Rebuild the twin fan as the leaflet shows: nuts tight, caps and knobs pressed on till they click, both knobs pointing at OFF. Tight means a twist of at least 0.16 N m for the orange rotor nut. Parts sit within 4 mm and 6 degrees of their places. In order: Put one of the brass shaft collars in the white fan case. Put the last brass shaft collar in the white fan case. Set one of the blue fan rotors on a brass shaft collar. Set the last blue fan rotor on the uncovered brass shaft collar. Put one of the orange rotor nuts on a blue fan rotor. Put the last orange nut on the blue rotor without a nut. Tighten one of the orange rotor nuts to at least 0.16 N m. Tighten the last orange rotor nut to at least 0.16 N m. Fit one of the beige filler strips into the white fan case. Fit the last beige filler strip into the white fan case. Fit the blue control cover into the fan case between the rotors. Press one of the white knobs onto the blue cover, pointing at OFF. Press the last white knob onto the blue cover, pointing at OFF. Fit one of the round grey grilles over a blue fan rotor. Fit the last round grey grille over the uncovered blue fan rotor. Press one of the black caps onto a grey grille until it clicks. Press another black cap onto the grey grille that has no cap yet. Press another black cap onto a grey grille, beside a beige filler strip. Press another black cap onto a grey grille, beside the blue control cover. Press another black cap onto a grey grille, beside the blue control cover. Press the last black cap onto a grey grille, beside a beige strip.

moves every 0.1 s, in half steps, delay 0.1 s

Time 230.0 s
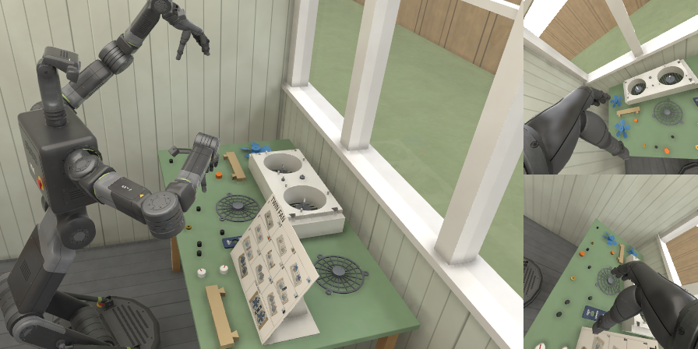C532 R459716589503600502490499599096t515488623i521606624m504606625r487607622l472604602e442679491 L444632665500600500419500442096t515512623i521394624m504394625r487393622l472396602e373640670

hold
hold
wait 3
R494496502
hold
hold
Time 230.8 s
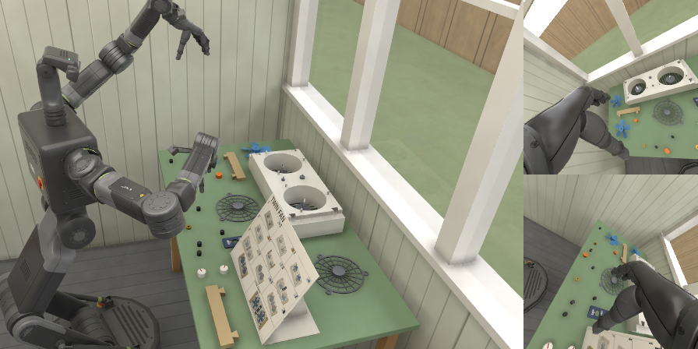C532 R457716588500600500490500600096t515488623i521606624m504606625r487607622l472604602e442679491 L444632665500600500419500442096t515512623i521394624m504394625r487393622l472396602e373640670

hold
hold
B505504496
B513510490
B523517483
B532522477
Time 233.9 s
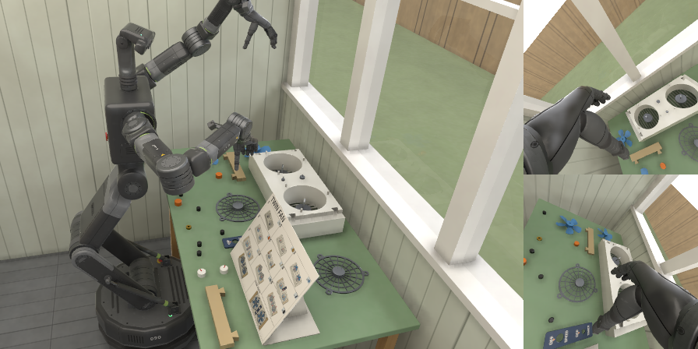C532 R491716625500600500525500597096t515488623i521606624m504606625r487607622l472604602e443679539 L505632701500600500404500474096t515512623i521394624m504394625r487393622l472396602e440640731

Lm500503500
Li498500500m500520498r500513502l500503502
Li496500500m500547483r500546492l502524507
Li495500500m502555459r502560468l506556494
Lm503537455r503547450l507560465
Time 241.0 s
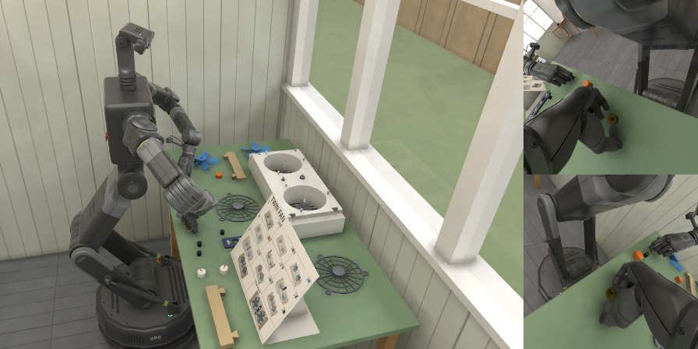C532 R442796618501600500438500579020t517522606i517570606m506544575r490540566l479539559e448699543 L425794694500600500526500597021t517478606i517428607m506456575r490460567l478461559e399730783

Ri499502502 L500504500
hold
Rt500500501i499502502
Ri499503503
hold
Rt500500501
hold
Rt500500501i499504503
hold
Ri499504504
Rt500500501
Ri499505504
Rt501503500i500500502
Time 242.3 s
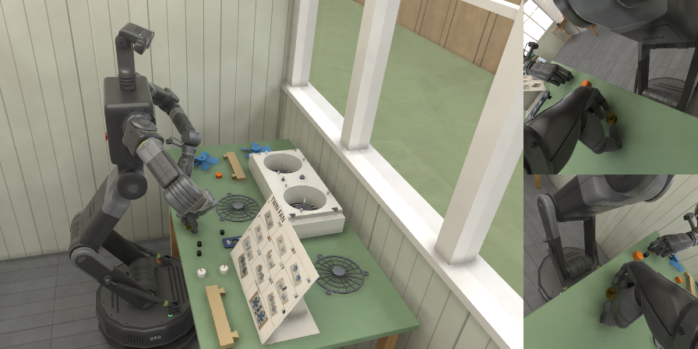C532 R442796618501600500438500579020t517522607i517570607m506544575r490540566l479539559e448699543 L425795694500600500525500597021t517478606i517428607m506456575r490460567l478461559e398731783

Rt501505500i500496501 L503500501
L503504501
Ri500496501 L503508501
Rt500502500i500496501 L500510500
Rt500502500i500496501
Rt500503500i500496501 L500506500
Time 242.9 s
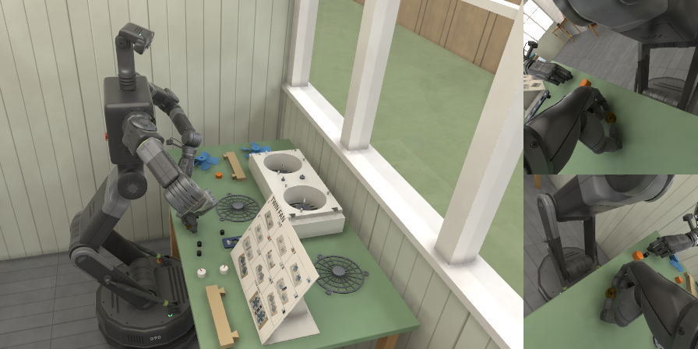C532 R442796619501600500438500579013t517527606i517566607m506544575r490540566l479539559e448699543 L425796694500600500525500597021t517478606i517429606m506456575r490460567l478461559e398731782

Rt500503500i500496501 Li499500502
Rt500503500i500496501 Lt500499501
Rt500499500i500500501 Li499499502
R503508497498500501500t500501499i500498499m500500498r500500498l500500499
Rt500502499m500500497r500500497l500500497 Li499498502
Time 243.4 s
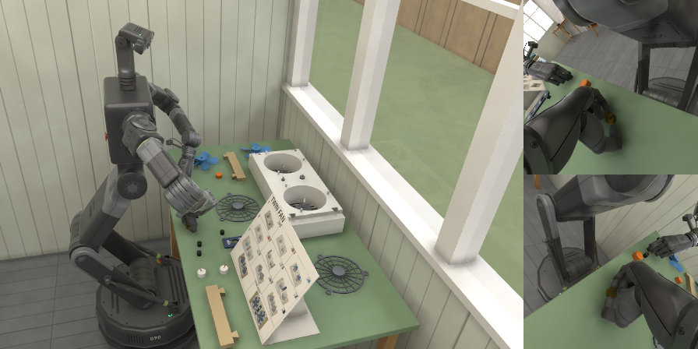C532 R441796619501600500438500579009t517529606i518563607m506544575r490540566l479539559e449699543 L425796694500600500525500597020t517478606i517430607m506456575r490460567l478461559e398731782

Ri501497500m500500497
R501506497t501502500m500500497r500500497l501501497
Ri500497500m500500497r500500497 Lt501495500i500504501
Rm500500497l500501498
Rm500500497r500500497l500500498
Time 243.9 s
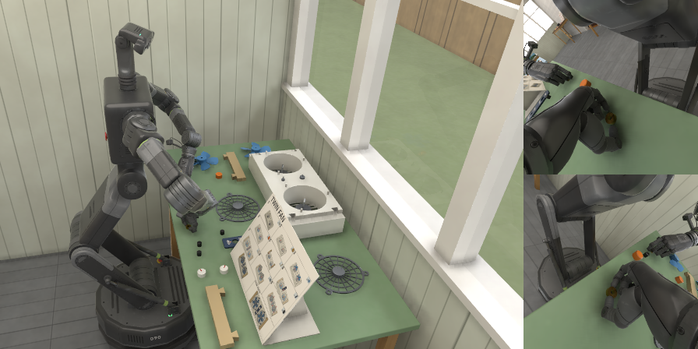C532 R442796619500600500438500579008t517530606i518563606m506544570r491540562l479540555e449700543 L425796694500600500526500597019t517477606i517430607m506456575r490460567l478461559e398731782

Li500504501
Rm500500497r499501498l500501498 Lt500498500i500504501
Li500504501
Lt500497501i500504501
Rm500501499r500501499 Lt500497501i500504501
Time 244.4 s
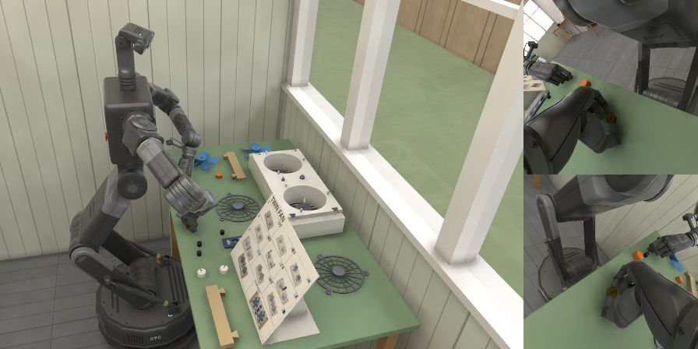C532 R442796619500600500438500579008t517531606i518564606m506544565r490541558l479541552e449700543 L425796693500600500525500597011t517472606i518436607m506456575r490460567l478461559e398731782

Lt500501500i500499500
Lt500499499i500501499m500500499r500500499
Lt500497499i500503499m500500497r500500497l501500497
hold
Lm500500497r500500497
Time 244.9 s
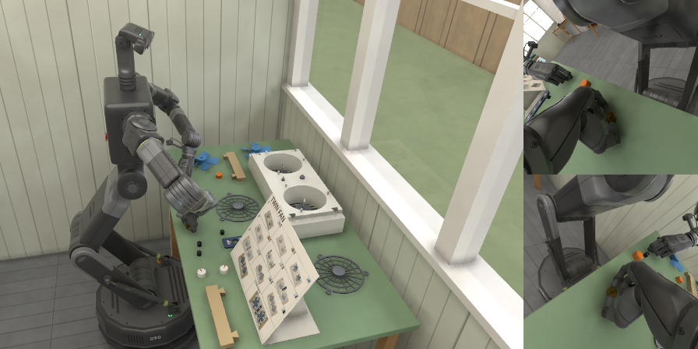C532 R442796619500600500438500579008t517531606i518564606m506545564r490542558l478541552e449700543 L425796693500600500525500597009t517471605i518436606m506456573r490460565l479461558e398731782

Lm500500497r500500497l501500498
R501504497 L500504504
R501500497 L502500504i501504500m500500497r500500497l500500498
R504492498500502500500 L504490505501498502500
R509480501500504500500 L510476504500494500500t501498499m500500497r500499498l500499498
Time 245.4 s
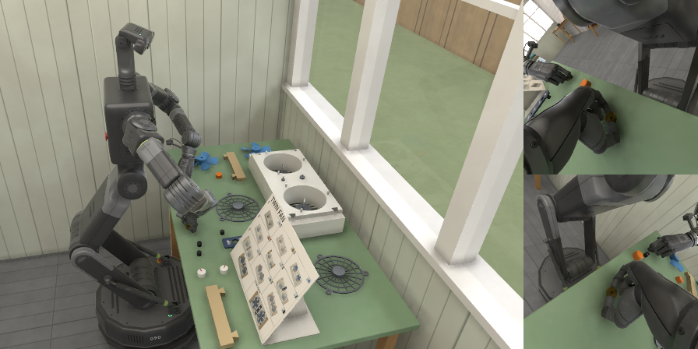C532 R442796618500600500438500579008t518531606i518564607m506545564r490542558l478541552e449699543 L425796693500600500525500597008t517470606i518437607m506456569r490460561l479461555e398731782

R522466506500510500500t500502499i501496499 L529460507500486500500m500500497r500499498
R541456511500516500500t499501500i500497500m500500501r500500501l500500501 L551452509500478500500t501499500i500503499m500500499r500499499l500499499
R565452516500526500500m500499502l500499502 L577448513500466500500m500500501r500499500l500500501e518474508
R586450520500536500500t500501499m500499503r500500502 L598448517500456500500e522474506
R605452523500544500500 L617448520500448500500t499499499r500499501
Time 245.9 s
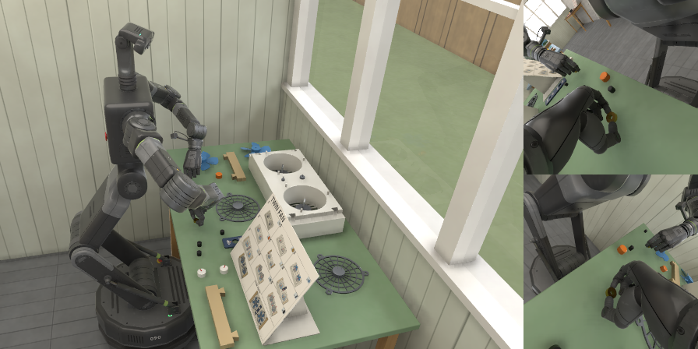C532 R452787620500600500450500587008t517530607i518563608m506544566r490542559l478541554e446696541 L437786696500600500507500600008t518470607i518437608m506456566r490459559l479460554e400727784

R612456525500546500500 L621452521500444500500
R617458527500548500500 L626452521500442500500
R616458527500548500500 L624454522499444498500
R616458527499548498500e533488523 L621454521499444498500
R616456527499548498500e537482526 L621454521499444498500m500500501
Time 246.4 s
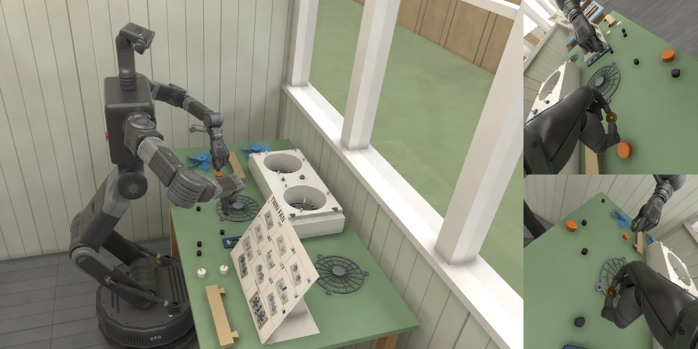C532 R480776626499600500488500599008t518530606i518563608m506544567r490542560l478540554e450694543 L467774701500600500460500592008t517470606i518437608m506456567r490458560l479460554e408723782

R615456526499548498500e538480528 L621454521502444499500t500498499i500504498
R615458526500548500500 L621456521502444499500i501504498m500500499r499500499
R617458527499550498500 L624460522501442497500t500497499i501505498l500499499
R617460527499550498500i501496498 L626468521501442497500m500500498r500500498
R615466526501548497500t500502499m500500499e546482548 L626478521501442497500r500499498l500499499e565486447
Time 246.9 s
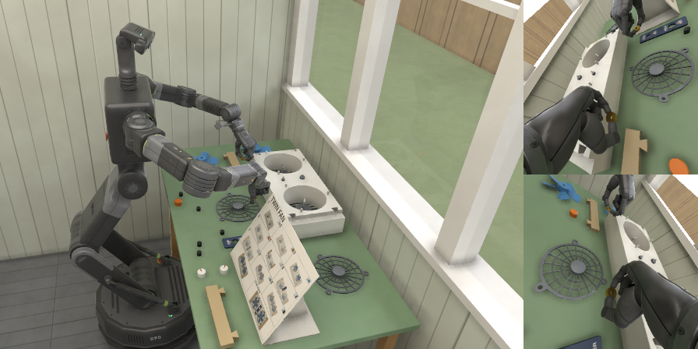C532 R509766633499600499530501595008t518530606i518563608m506544568r490542560l478540554e460690551 L498764706500600500421500562008t517470606i518438608m506456566r490458559l478459554e421721775

R616472527501550497500t500503499i501495498r500500499l501500499e550480557 L626486521502442499500
R617480527499550498500m500501498r500500498l501501499e551484565 L625494524501442497500
R620488528499552498500e553494575 L621502521501442497500
R617498525499550498500r500501499l500501499e548498579 L604512519501450497500
R610504525499546498500t500504498m500500499e548504588 L584522515502460499500
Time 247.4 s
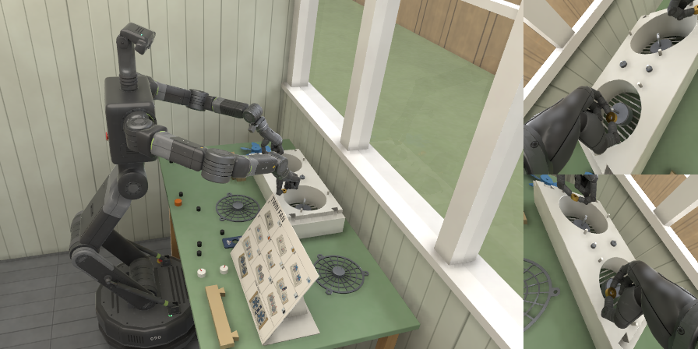C532 R537762639499600500564501577008t518530607i518562607m506545566r490542558l479541553e472687566 L527762710500600499402500521008t517470607i518438608m506456565r490457558l478459553e437718759

R594512522499540498500 L557526511503472497500
R572522517499532498500 L531528507503484497500
R546526511498522496500 L510518504
R525526507497512497500 Lt500498499i500503499
R510518502497506499500 Lm500500501r500501501l501501501
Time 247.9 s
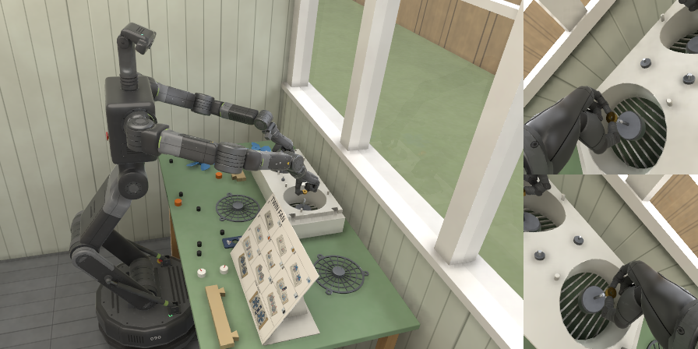C532 R559766644499600500585500552008t517530607i518562608m506545565r490543558l478541552e481690584 L541768713500600500400500499008t517470607i518438608m506456565r490457558l478459553e444717747

L496498500500500500500r500501502
Lm500500502l501501501
hold
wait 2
L496498502
R494496502 L494498502
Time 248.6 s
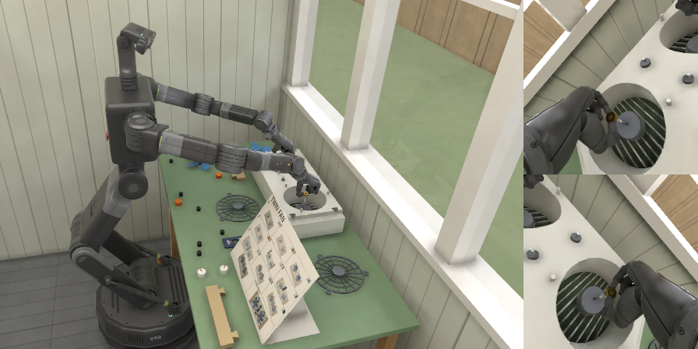C532 R560768644499600500586501551008t517530607i518562608m506545565r490543558l478541552e482691587 L541768713500600500400500499008t517470607i518437608m506456567r490458559l479460554e444717746

hold
hold
R496496500
hold
hold
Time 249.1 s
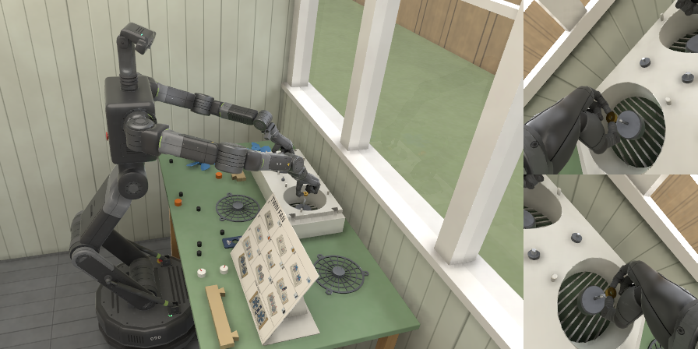C532 R560768644499600500586501551008t517530607i518562608m506545565r490543558l478541552e482691586 L541768713500600500400500500008t517470607i518437608m506456567r490458559l479460554e444717747

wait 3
R497504503 L498502501
R497510503 L499508498
R497516503 L499516498
R499518503 L497520499
R496518502 L496518502
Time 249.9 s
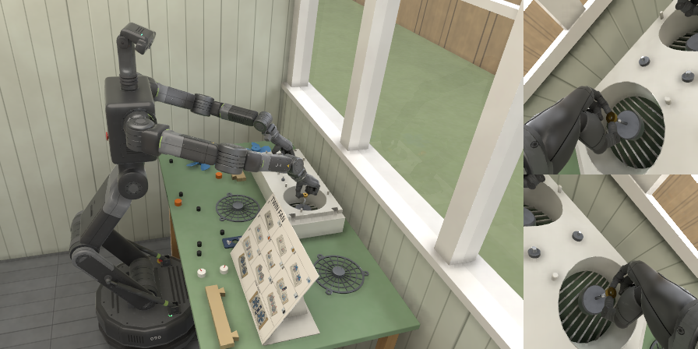C532 R560770644499600500586501551008t517530607i518562608m506545565r490543558l478541552e482692587 L541770712500600500400500500008t517470607i518437608m506456567r490458559l479460554e444718746

R496516502 L496516502
R496512502501500497500 L498514501
R496512502 L496514502
hold
hold
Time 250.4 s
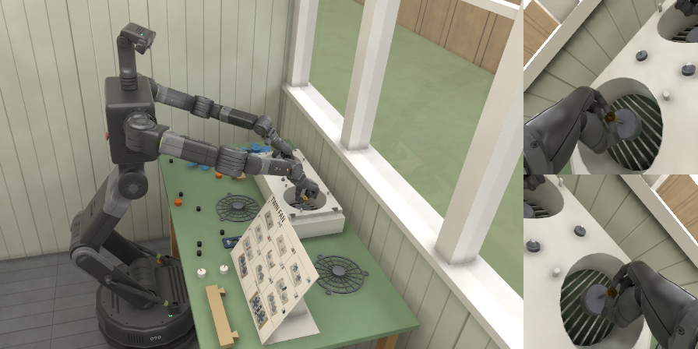C532 R560774644500600500586500551008t517530607i518562608m506545565r490543558l478541552e482695588 L541774712500600500400500500008t517470607i518437608m506456567r490458559l479460554e444720745

hold
R498502501 L498502501
R498508501 L498508501
R496520502 L498520501
R496526502 L498528501
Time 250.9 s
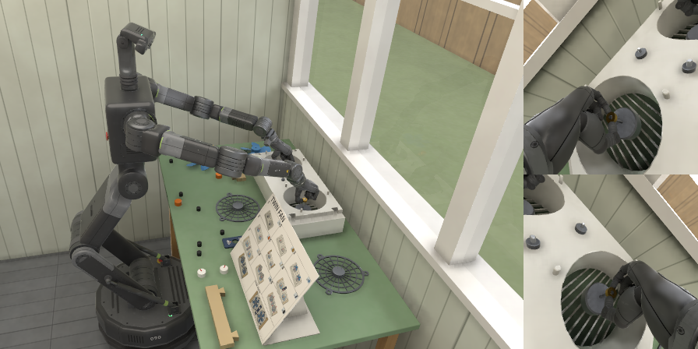C532 R560776644500600500586500551008t517530607i518562608m506545565r490543558l478541552e482696588 L541776712500600500400500499008t517470607i518437608m506456567r490458559l479460554e444720744

R496532502e503518518 L496534502
R498532501 L496532500
R496524502 L496524502
R496516502 L498514501
R496508502 L498508501
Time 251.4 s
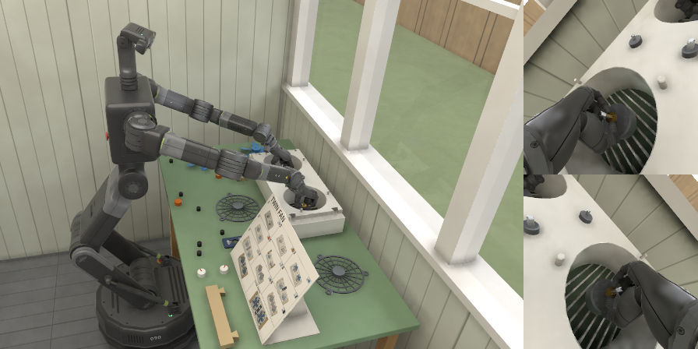C532 R560784644500600500586500551008t517530607i518562608m506545564r490543558l478541552e482700591 L541784712500600500400500500008t517470607i518437608m506456567r490458559l479460554e443723741

R497506503 L496506502
hold
hold
hold
Rt500502499i500496498r500500499 Lt500499500r500500501l500500501
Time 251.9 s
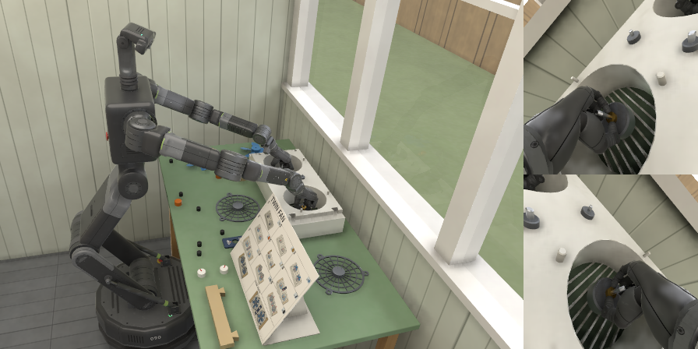C532 R560786644500600500586500551008t517530606i518563608m506545564r490543558l478541552e482702592 L541785712500600500400500500008t517470607i518437608m506456567r490458559l479460554e443724741

Rt500501500i500499500r500500499 Li500501500r500500501l500500501
Rt500499500i500501500r500500501 Lt500501500i500499500r500500499l500500499
Ri500501500r500500501 Lr500500499l500500499
Rt500498500i500502500 Lt500502500i500498500
Rt500497500i500502500 Lt500503500i500497500
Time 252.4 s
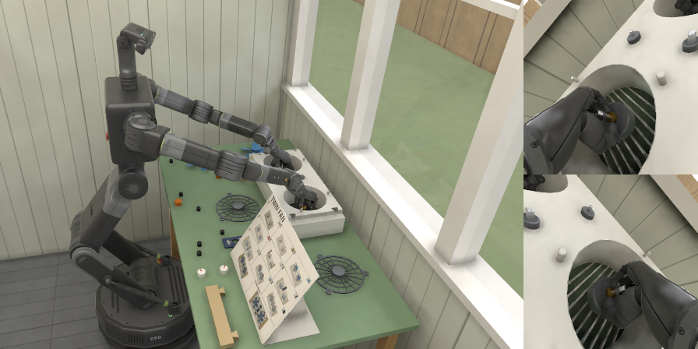C532 R560786644500600500586500551010t517529607i518564608m506545564r490542558l478541552e482702592 L541785712500600500400500500010t517471607i518436608m506456567r490459559l478460554e443724741

Rt499494500i499506500m500500502r500500501l500499501 Lt499506500i499494500m500500501r500500501l501500501
Rt499494501i499506500m500498504r500498503l500498504 Lt499506500i499494499m500500504r500501503l501501502
Rt499496500m500498506r500498504l500500503 Lm500500505r500502503l501502503
R496496502t500499499m500498507r499501503l500500503 L498496501i500498500m500500504r500502503
R496488502m500499507r500501503 L498490501m500500503r500500502l500500502
